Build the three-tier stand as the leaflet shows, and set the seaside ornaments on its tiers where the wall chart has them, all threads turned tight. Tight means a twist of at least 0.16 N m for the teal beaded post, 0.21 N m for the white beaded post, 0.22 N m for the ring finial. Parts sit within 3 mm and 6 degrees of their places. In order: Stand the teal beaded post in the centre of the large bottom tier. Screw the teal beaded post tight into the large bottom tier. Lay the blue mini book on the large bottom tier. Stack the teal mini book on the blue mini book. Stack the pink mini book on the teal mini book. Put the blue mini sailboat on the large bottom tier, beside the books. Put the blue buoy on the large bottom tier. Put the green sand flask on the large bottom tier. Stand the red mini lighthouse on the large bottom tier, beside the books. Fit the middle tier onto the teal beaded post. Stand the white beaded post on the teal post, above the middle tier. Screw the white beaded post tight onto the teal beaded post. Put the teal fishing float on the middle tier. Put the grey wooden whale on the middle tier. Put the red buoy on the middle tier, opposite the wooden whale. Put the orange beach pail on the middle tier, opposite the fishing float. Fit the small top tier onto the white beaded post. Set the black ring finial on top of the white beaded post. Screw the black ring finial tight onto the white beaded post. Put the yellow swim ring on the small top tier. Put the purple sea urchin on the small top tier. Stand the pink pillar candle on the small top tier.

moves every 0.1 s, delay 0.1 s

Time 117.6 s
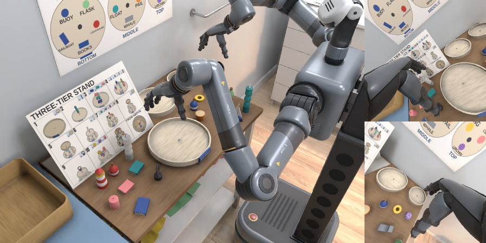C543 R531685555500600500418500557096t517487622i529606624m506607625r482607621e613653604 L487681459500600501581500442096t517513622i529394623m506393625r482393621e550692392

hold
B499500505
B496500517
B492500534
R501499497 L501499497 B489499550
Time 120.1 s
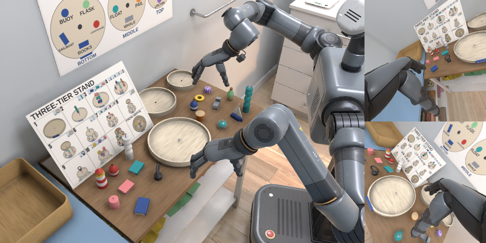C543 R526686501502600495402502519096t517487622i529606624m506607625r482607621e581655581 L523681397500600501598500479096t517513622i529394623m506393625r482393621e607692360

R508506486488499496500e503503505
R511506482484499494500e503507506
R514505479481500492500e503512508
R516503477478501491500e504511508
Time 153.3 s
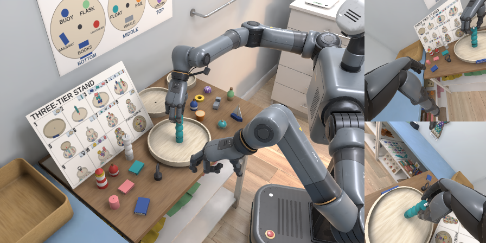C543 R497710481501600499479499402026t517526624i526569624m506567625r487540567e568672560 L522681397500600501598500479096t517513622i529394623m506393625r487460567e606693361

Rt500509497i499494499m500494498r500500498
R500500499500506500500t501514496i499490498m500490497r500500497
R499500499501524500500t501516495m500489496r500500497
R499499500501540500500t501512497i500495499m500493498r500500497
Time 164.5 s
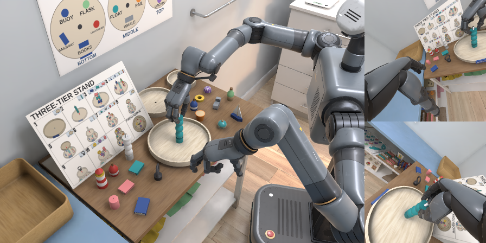C543 R496710481501600500420501439022t517528623i525567624m506565624r487540561e571664567 L523681397500600501598500479096t517513622i529394623m506393625r487460567e606693361

R499500500500550500500
R499500500500555501500r500501498
R499500500500557501500e490492467
R498500500500558500500
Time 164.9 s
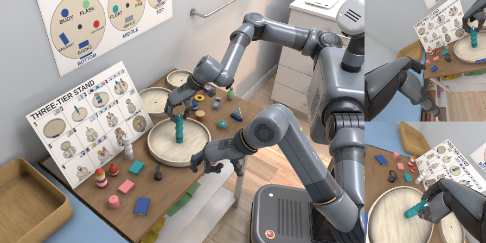C543 R496710481501600499400501506022t517527623i525566624m506565624r487541558e569660559 L523681397500600501598500479096t517513622i529394623m506393625r487460567e606693361

R498500501501559500500r500501498e490496447
R499500501501558500500t502515496i500494499m500493498r500501499
R499500501501540500500t501507498i500498499m500497499
R500499501501516499500t501500500i500501500m500501500r500499501
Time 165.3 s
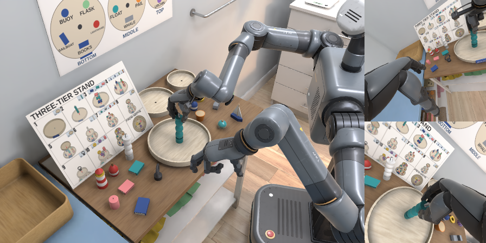C543 R496710481500600500432500574023t516526623i525566624m506565624r487542557e566660539 L523681396500600501598500479096t517513622i529394623m506393625r487460567e606693361

R500499502500504499500t501499500i500502500m500501500
R500500501t501499500i500502500m500502500
Rt500499500i500503500m500503500
hold
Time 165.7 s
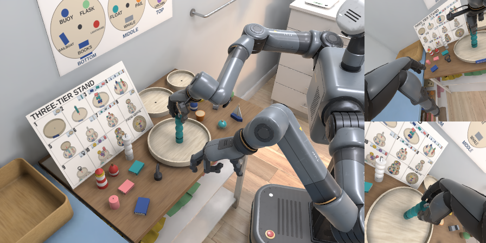C543 R496710481500600500435501576028t517523623i525568624m506567624r487541558e566660537 L523681397500600501598500478096t517513622i529394623m506393625r487460567e606693361

hold
hold
R500500500500499500500
R500500500500498500500
R500500500500480500500
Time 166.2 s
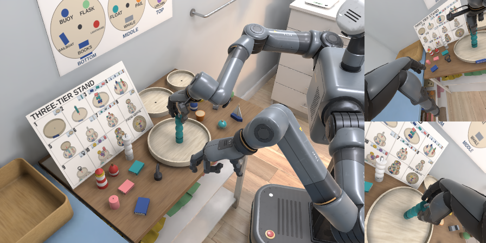C543 R496710481501600500434501575030t517523623i526570624m506569624r487541558e566660537 L522681397500600501598500478096t517513622i529394623m506393625r487460567e606693361

R500500500500457500500e504494544
R501500501499444500500m500502500r500500503
R502500502499441500500i500501500r500500504e511500553
R501500501499441500500
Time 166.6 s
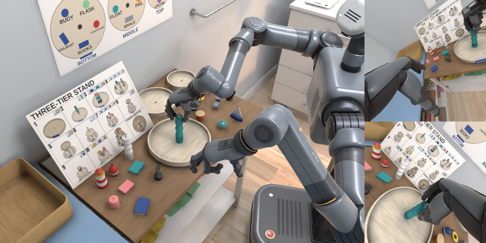C543 R496710481501600500402501521030t517523623i526570624m506570624r487541560e568659557 L523681397500600501598500479096t517513622i529394623m506393625r487460567e606693361

R501500499499443500500r500500503
R501499499499446500500r500499503e508503522
R501499500499451500500r500500503
R500498501499454500500t500503500i500498500m500497500r500500503
